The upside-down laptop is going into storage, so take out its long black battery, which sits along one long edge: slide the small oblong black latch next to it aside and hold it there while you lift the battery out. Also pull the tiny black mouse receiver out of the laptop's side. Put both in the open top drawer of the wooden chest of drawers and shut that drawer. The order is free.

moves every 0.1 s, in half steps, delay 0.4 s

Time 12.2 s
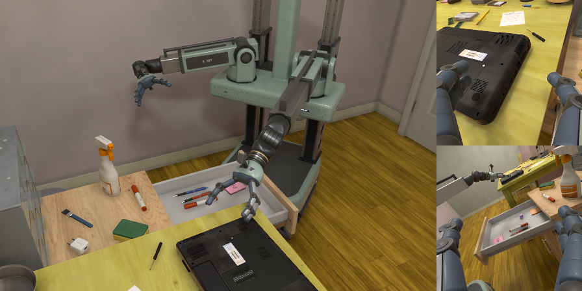C533 R435673615537507407414539469127t500425646i512574647m488574647e437665675 L507675442448541425424516562107t500563646i512439647m488439647e549650511

L502516498
L500516500
L500516500
L500520500
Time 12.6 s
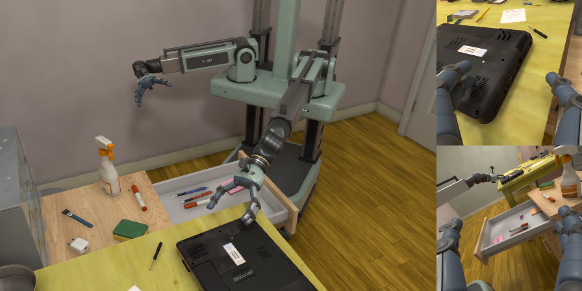C533 R435673615537507407414539469127t500425646i512574647m488574647e437665675 L508678441447540425424516563101t500560646i512442647m488442647e550653510

L502524500
L502526500
L504528497
Lm500500501
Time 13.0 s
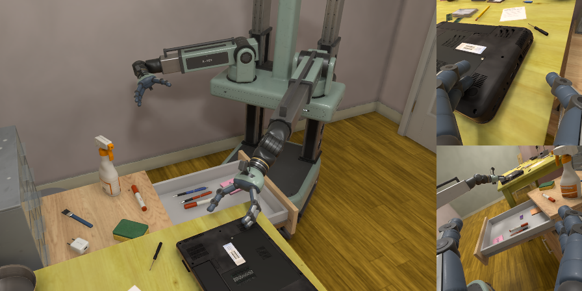C533 R435673615537507407414539469127t500425646i512574647m488574647e437665675 L508680441447540425424516562103t500561646i512440646m488440646e550655510

hold
Lm500501501
Lm500501501
hold
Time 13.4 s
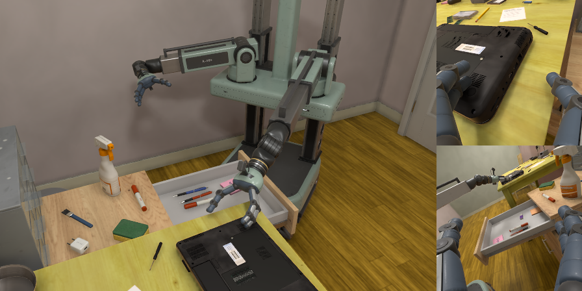C533 R435673615537507407413539469127t500425646i512574647m488574647e437665675 L507681441447539424424519562104t500561645i512440646m488439646e549656510

Lm500502501
L504524499
L505524505
L505524513
L506524519m500503501
L505524525m500505501
L504524528m500508502
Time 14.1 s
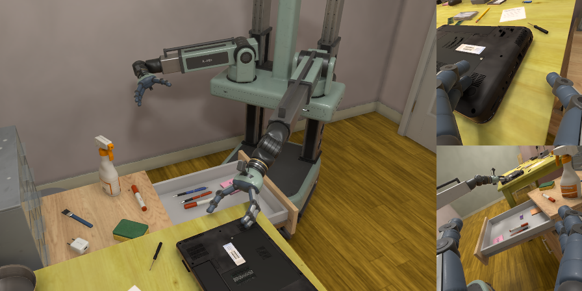C533 R435673616537507407414539469127t500425646i512574647m488574647e437665675 L507681442448539424424520562105t500561645i512440646m488439646e549657510

L502524528m500510502
L501522526m500514502
L500522522m500517503
L499520516m500520503
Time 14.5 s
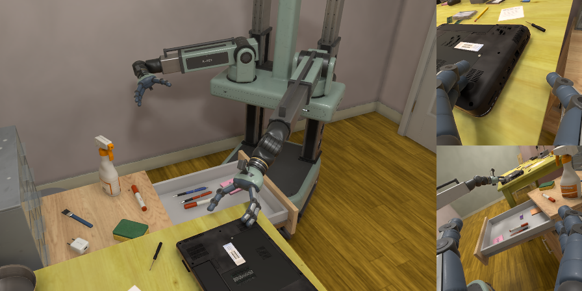C533 R435673615537507407414539469127t500425646i512574647m488574647e437665675 L508681444448539424425520563108t500561645i512440646m488433645e550657513

Lm500523504
Lm500525504
Lm500526504
Lm500528504
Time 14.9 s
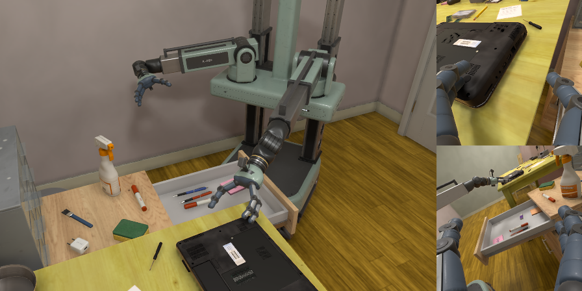C533 R435673615537507407413539469127t500425646i512574647m488574647e437665675 L508682447448539424425521562110t500561645i512440646m488429644e550657516

L497518505m500530503
L495508505m500531503
L495496505m500532503
L496482501510498508500m500532503
L499474494508496509500
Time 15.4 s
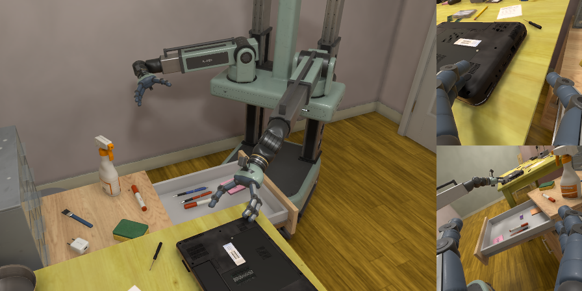C533 R435673615537507407413539469127t500425646i512574647m488574647e437665675 L509682448448539424424521562109t500561645i512440646m488431644e551657517

L503468483504490509500
L514472471498482511500m500510500
L528482458494474511500m500486500
L534496448493468514500m500478499
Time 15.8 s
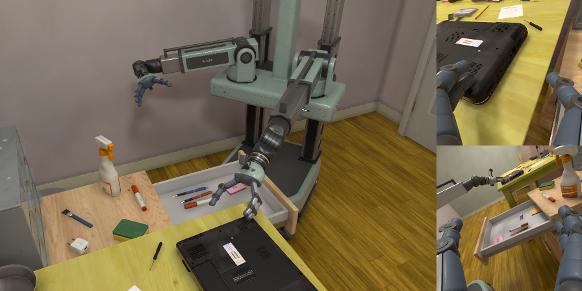C533 R435673615537507407413539469127t500425646i512574647m488574647e437665675 L509680448448540424423518562101t500561645i512440646m488447647e551655517

L537504442493464514500m500479499
L535506442491464514500m500487498
L531506449490468512500m500494499
L526504458492474510500
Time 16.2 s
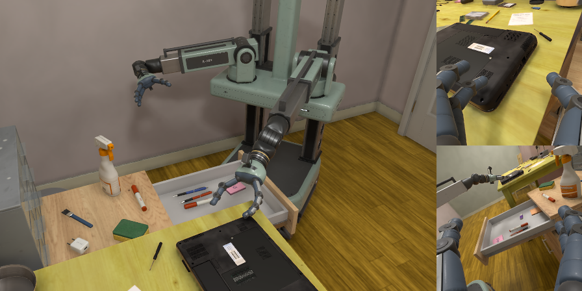C533 R435673615537507407413539469127t500425646i512574647m488574647e437665675 L512676443454537419417514553096t500561646i512440646m488458648e550653516

L517502472495482507500
hold
hold
hold
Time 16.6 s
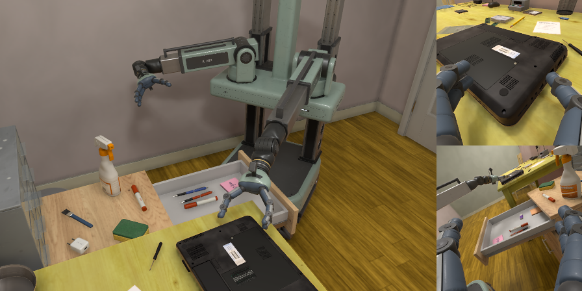C533 R435673615537507407414539469127t500425646i512574647m488574647e437665675 L517677435467531411408510538103t500561645i512440646m488441647e548657512

hold
hold
Lt500479500i500496502m500495502
Lt500462500
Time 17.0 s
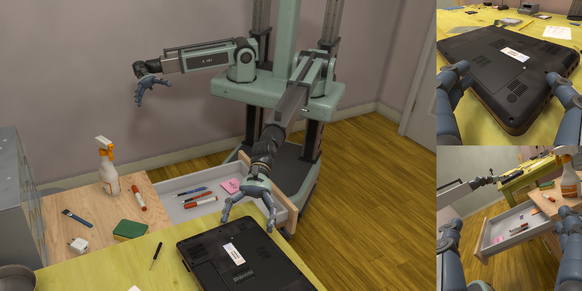C533 R435673615537507407414539469127t500425646i512574647m488574647e437665675 L519677431473528408405508530104t500561645i512440646m488440647e546659510

Lt500464500i500495501m500494501
Lt500470499i500493500m500491499
Lt500473496i500491499m500491498
Lt500478496
hold
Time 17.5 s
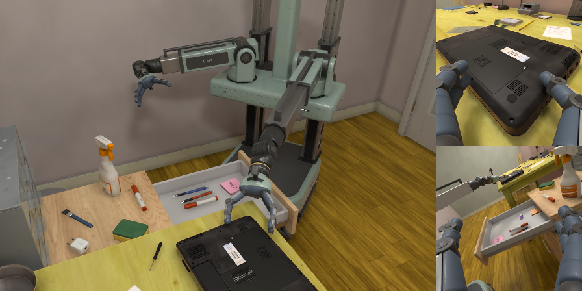C533 R435673615537507407414539469127t500425646i512574647m488574647e437665675 L519677431473528408405508530091t500544646i512436648m488436648e546659510

Lm500499500
Lt500498499
hold
hold
